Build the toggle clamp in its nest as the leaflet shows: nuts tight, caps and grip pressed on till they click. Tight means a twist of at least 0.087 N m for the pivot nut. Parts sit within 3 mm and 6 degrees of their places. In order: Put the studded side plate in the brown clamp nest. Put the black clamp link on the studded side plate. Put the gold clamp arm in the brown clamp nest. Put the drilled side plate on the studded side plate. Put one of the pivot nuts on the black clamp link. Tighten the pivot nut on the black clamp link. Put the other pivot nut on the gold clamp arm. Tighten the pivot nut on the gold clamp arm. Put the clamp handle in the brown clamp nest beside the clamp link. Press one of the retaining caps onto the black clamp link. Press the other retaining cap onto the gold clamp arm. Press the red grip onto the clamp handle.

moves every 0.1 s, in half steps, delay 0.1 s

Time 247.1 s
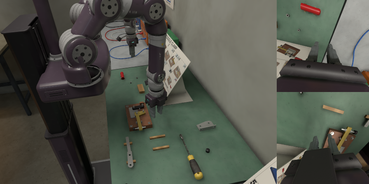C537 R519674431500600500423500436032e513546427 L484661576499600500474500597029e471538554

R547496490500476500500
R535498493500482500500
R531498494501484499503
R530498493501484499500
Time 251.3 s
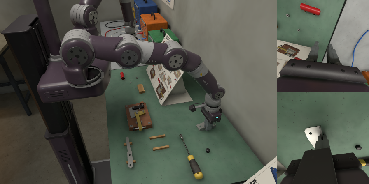C537 R576690421500600500522500402003e528581413 L484661576500600500474500597029e471538554

R499430499
R496430499
R496440499
R497454497
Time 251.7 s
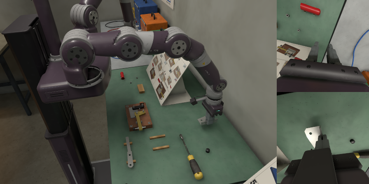C537 R576677421501600500522500402003e529566413 L484661576500600500474500597029e471538554

R497472497
hold
hold
hold
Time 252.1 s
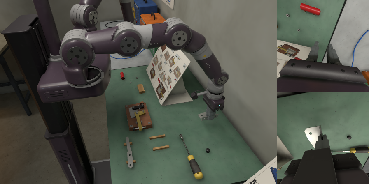C537 R576673421500600500522500402003e529563413 L484661576500600500474500597029e471538554

B499500500
B492498500
B480495500
B466491500
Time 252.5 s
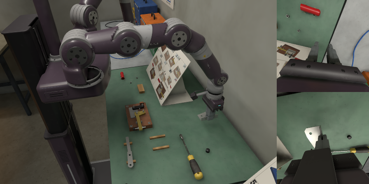C537 R573673420500600500522500402003e525563411 L482662575499600500474500597029e467538553

B454488500
B445486500
B441485499
B441485499
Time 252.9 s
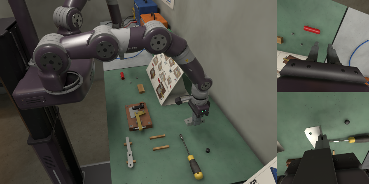C537 R551672410501600500521500402003e505562402 L459661565500600500474500597029e447538544

B445486500
B453489500
B465492500
B479495500
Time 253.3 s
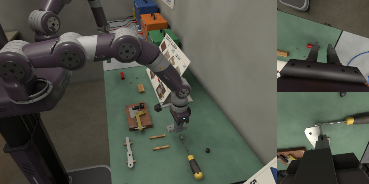C537 R532672402501600500521500402003e486564394 L441661557500600500475500597029e428538536

hold
hold
hold
hold
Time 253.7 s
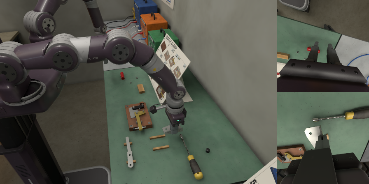C537 R532673402500600500521500402003e484564394 L440662557499600500474500597029e426538535

hold
hold
hold
hold
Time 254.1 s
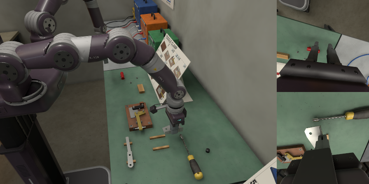C537 R531672402501600500521500402003e484563394 L439661556500600500474500597029e426538535

hold
hold
R473496521500524500500
R446496545500552500500
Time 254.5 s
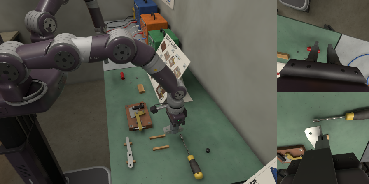C537 R530673403500600500515500401003e484562395 L440661557499600500475500597029e426538535

R428496563503570500500
R419498572503580500500
R418498576501584501500
R418498576503584503500
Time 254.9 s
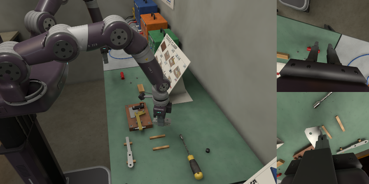C537 R514673418501600499460500408003e480554407 L439661557500600500474500597029e426538535

R416498575503584503500
R415498576503586503500
R416498575503584503500
R419498575503580500500
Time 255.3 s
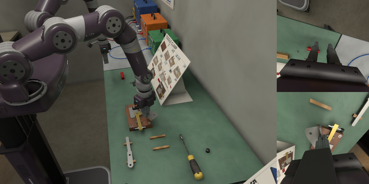C537 R497672434500600500414500448003e472550420 L439661557500600500474500597029e426538535

R423504568503566500500
R435508559501544501500
R448514547501524501500
R460514534
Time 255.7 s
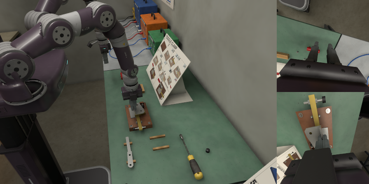C537 R483675447500600499402500482003e464551431 L439661557500600500474500597029e426538535

R477508517
R492500506
hold
hold
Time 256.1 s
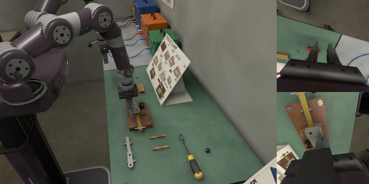C537 R480676450500600500402500482003e463552433 L439661557500600500475500597029e426538535

R499500499
R496504499
R496506499
R497508497
R497508497
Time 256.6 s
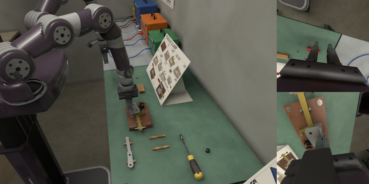C537 R480677450500600500402500482003e463554433 L439661557500600500474500597029e426538535

R499508499
R499508499
R499508499
R497508497
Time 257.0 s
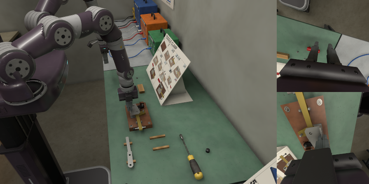C537 R480680450500600500402500482003e463556434 L439661557500600500474500597029e426538535

R497508497
R500506497
R499502499
hold
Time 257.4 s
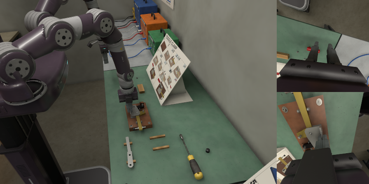C537 R480681450500600500402500482003e463557434 L439661557500600500474500597029e426538535

hold
R499498499500500500500
hold
hold
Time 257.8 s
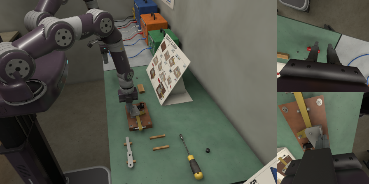C537 R480681450500600499402500482003e463557434 L439661557500600500475500597029e426538535

hold
R500498497500500500510 L523504483500468500503
R499494496501500501511 L547512468500434500506
R499472487 L561518459500416500500
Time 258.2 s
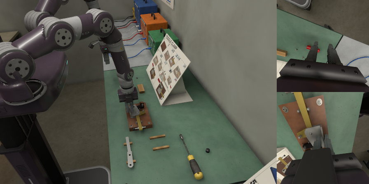C537 R480681450500600499402500482014e463557434 L444663554499600500453500588035e430539533

R499452473503500500509 L565518458501408499504
R499462439 L565518458501406499500
R500484407500500500508 L565516455501406499503
R503498387 L565518455500408500500
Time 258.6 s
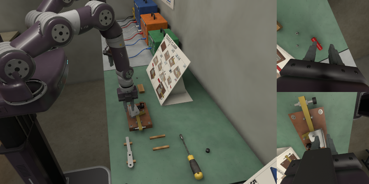C537 R480674438500600501402500482031e466548427 L458667545499600500408499540042e441544527

R504500385500500500509 L567518456500406497504
R503500384499502501500 L567518456500406497500
R502500385499502501508 L565520458500410497500
R499500383500504500500 L558526462500420497500
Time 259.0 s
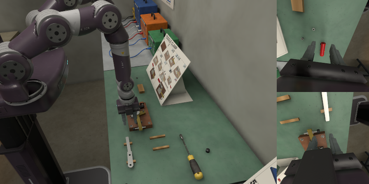C537 R482674415500600500401500483048e474547411 L472671536499600500403500474046e450549519

R499500385500506500509 L545534469501436499500
R500500384500506500500 L527540482500460500500
R503502387500504500506 L509540492499486499503
R503502398500504500500 L500526497500498497500
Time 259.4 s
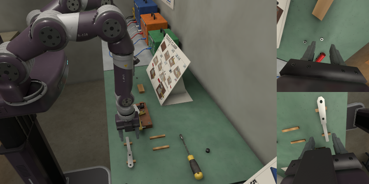C537 R482675389500600501401500487063e479546391 L479681532499600500416499446049e454558516

R500504412497504500500
R500518443497504500500 L497498500
R500530472
R500524492
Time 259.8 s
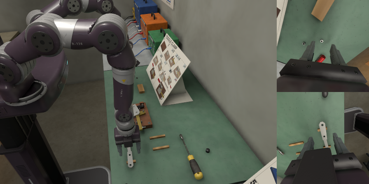C537 R482678379500600501401500489063e480550379 L479681532500600500416500446049e454559516

Re431518501
Re429510503
R499498499e429508503
Re431510501
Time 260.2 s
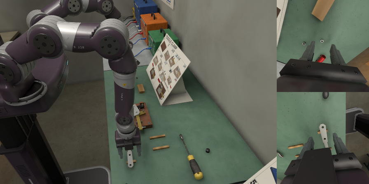C537 R482679379500600500401500489063e480551379 L479681532500600500416500446049e454559516

R499500499e431510501
Re431510501
Re431510501 L499498496
Re431510501
Re431510501 L499496499
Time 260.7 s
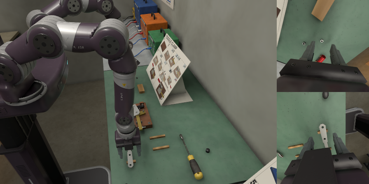C537 R482679379500600500401500489063e480551379 L479681532500600500416500446049e454559516

Re431510501
Re431510501
hold
hold
L499506499500518500492
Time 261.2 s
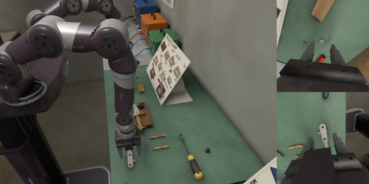C537 R482679379500600500401500489063e480552379 L479681532500600500416500446049e454559516

L501512499500538500486
L503514500500546500500
L503512500500546500493
L501514499500546500500
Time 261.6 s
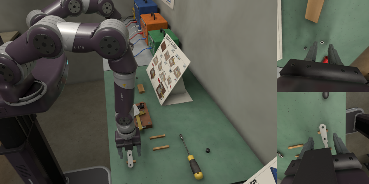C537 R483679379500600500401500489063e480552379 L480684532500600500403500477028e455562516

L503514497500542500500
L501518499500528500500
L500520500
L499518499
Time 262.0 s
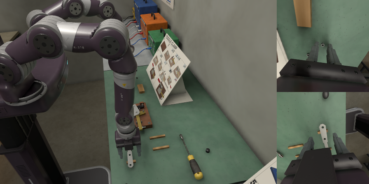C537 R482679379500600500401500489063e480552379 L480688532499600500400499494028e455567516

L499512499
L499508499
L497506500
L497504500
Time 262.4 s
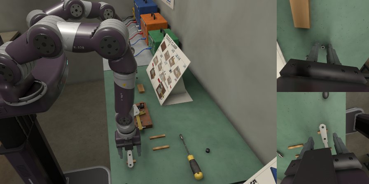C537 R482679379500600500401500489063e480552379 L480690532499600500400499493028e455569516

L499502499499500499472
L499500499
L496500499500500500500
hold
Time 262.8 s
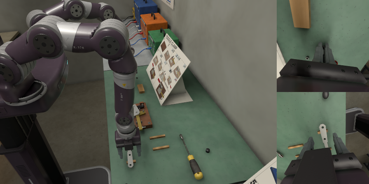C537 R482679379500600500401500489063e480552379 L480691532500600500400500493009e455570516

hold
hold
L497468497
L497436494500498500500
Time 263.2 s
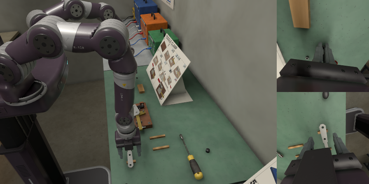C537 R483680379500600500401500489063e480552379 L480687532500600500400500493009e455567516

L501418479500494500500
L503420458500486500500
L504444428500476500500
L509472404499466501500
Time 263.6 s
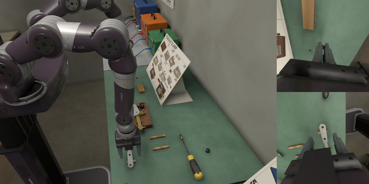C537 R482679379500600500401500489063e480552379 L481674524501600501401501484009e456552510

L510494391499462501500
L510498391500462500500
L509498390499462499500
L507498391499462499500
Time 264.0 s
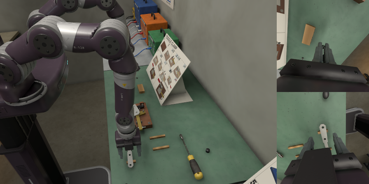C537 R483680379500600500401500489063e480552379 L483674501500600501410500457009e461549495

L507498391499460499500
L509498393499462499500
L510498391497462500500
L510498394497464500500
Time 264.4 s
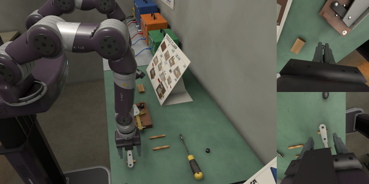C537 R482679379500600500401500489063e480552379 L485674479500600501425500434009e464549478

L509502404499472499500
L507506417500482500500
L504508434500490500500
L504508451499496499500
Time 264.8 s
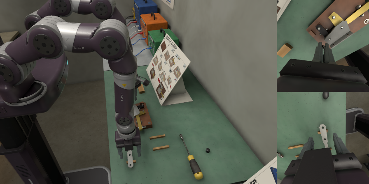C537 R483680379500600500401500489063e480552379 L487675460500600501436501423009e464551464

L501506473
hold
hold
hold
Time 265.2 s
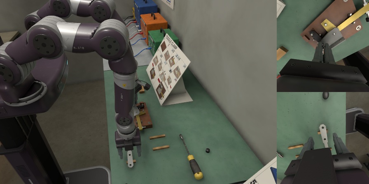C537 R483680379500600500401500489063e480552379 L487676457500600500436500423009e464552461

hold
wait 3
L497500503
L496504504
L496506501
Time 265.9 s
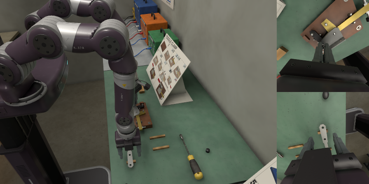C537 R483680379500600500401500489063e480552379 L487676458500600500436500423009e464552462

L497508500
L497510500
L497510503
L497510503
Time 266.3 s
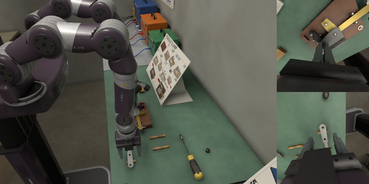C537 R483680379500600500401500489063e480552379 L487679458500600500436500423009e464554462

L499510501
L497510500
hold
hold
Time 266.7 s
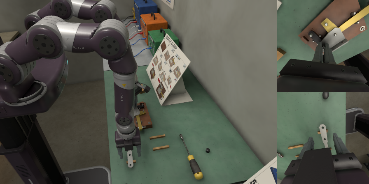C537 R482679379500600500401500489063e480552379 L487680458500600500436500423009e464556462

L499502501499550501500
L499502501499598501500
L499502501500620500500
L499502501500622500500
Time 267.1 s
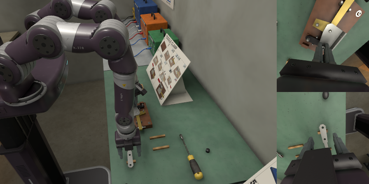C537 R482680379500600500401500489063e480552379 L487680458500600500405500469009e464556462

L497502500500622500500
L497502500500624500500
L497502500500624500500
L497502500499622501500
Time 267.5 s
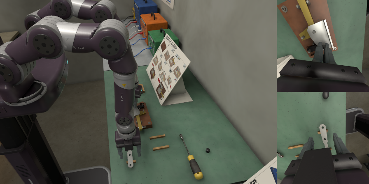C537 R483680379500600500401500489063e480552379 L487680458500600500416500554009e464556462

L497502500499624501500
L497502500500624500500
L496502501500622500500
L496502501500622500500
